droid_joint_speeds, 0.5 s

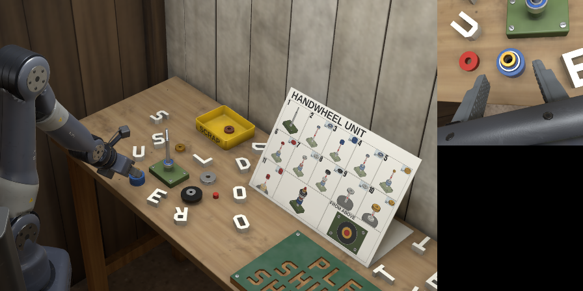R joints 37 24 124 0 -7 0, 392 -253 889, 51 -39 -77, -61 -79 0, 57. Torso joints 458. Base. Camera -1140 -375 2153, 79 -6 -61, -8 -100 0

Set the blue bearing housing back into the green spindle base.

[0.00, 0.27, -0.10, 0.01, -0.16, -0.01, 0.48, 0.000, 0.000, 0.000, 0.000]
